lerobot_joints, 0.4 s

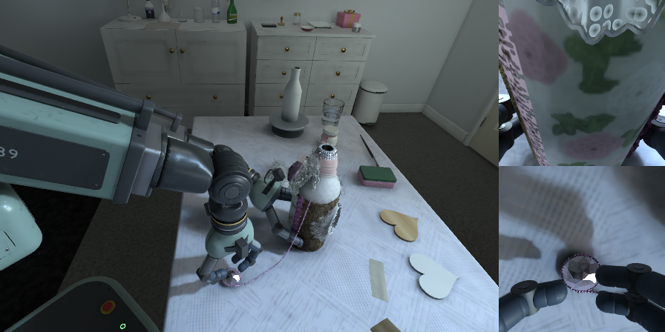R joints 37 65 3 1 -64 -23, 363 -402 777, 2 0 -100, 97 -25 2, 21, tips 0 -20 129, 12 18 130, -12 18 130. L joints -41 63 267 88 -33 -14, 556 -455 792, 19 -90 -39, -98 -21 0, 88, tips 0 54 146, 12 -51 147, -12 -51 147. Torso joints 690. Camera 137 -611 1274, 63 49 -60, 64 -77 4
{"right_j1.pos": 36.8, "right_j2.pos": 65.3, "right_j3.pos": 3.2, "right_j4.pos": 0.6, "right_j5.pos": -64.2, "right_j6.pos": -22.9, "right_grip.pos": 17, "right_thumb_x.pos": 0.0, "right_thumb_y.pos": -19.9, "right_thumb_z.pos": 129.0, "right_index_x.pos": 11.5, "right_index_y.pos": 18.4, "right_index_z.pos": 130.0, "right_middle_x.pos": -11.5, "right_middle_y.pos": 18.1, "right_middle_z.pos": 130.2, "left_j1.pos": -41.3, "left_j2.pos": 63.1, "left_j3.pos": 267.1, "left_j4.pos": 88.1, "left_j5.pos": -33.4, "left_j6.pos": -14.0, "left_grip.pos": 69, "left_thumb_x.pos": 0.0, "left_thumb_y.pos": 53.7, "left_thumb_z.pos": 145.5, "left_index_x.pos": 11.5, "left_index_y.pos": -50.5, "left_index_z.pos": 146.9, "left_middle_x.pos": -11.5, "left_middle_y.pos": -51.3, "left_middle_z.pos": 146.6, "t1.pos": 689.6}

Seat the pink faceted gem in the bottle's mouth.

{"right_j1.pos": 36.8, "right_j2.pos": 65.7, "right_j3.pos": 3.0, "right_j4.pos": 0.6, "right_j5.pos": -64.6, "right_j6.pos": -22.9, "right_grip.pos": 19, "right_thumb_x.pos": 0.0, "right_thumb_y.pos": -23.5, "right_thumb_z.pos": 134.0, "right_index_x.pos": 11.5, "right_index_y.pos": 21.0, "right_index_z.pos": 133.4, "right_middle_x.pos": -11.5, "right_middle_y.pos": 21.7, "right_middle_z.pos": 134.0, "left_j1.pos": -41.3, "left_j2.pos": 63.1, "left_j3.pos": 267.2, "left_j4.pos": 87.9, "left_j5.pos": -33.5, "left_j6.pos": -13.8, "left_grip.pos": 58, "left_thumb_x.pos": 0.0, "left_thumb_y.pos": 45.9, "left_thumb_z.pos": 146.0, "left_index_x.pos": 11.5, "left_index_y.pos": -42.3, "left_index_z.pos": 147.0, "left_middle_x.pos": -11.5, "left_middle_y.pos": -42.9, "left_middle_z.pos": 146.8, "t1.pos": 689.6}
